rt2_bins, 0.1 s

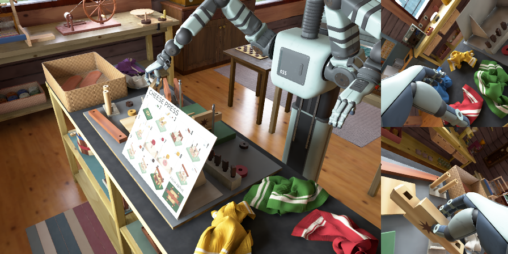R 549 -427 1007, 0 0 -100, 65 -76 0, 15, tips 13 23 104, 20 50 106, 6 51 105, -8 35 48. L 359 367 1156, 0 0 -100, -100 0 0, 81, tips 13 10 103, 18 -89 104, 3 -89 105, -11 -90 102. Base. Camera 1167 745 1633, -48 -68 -55, -82 58 0

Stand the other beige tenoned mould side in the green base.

0 132 147 129 128 128 110 253 128 128 128 128 128 128 128 128 128 128 128 128 128 128 128 128 128 128 0 128 128 128 128 128 128 128 128 128 128 128 128 128 128 128
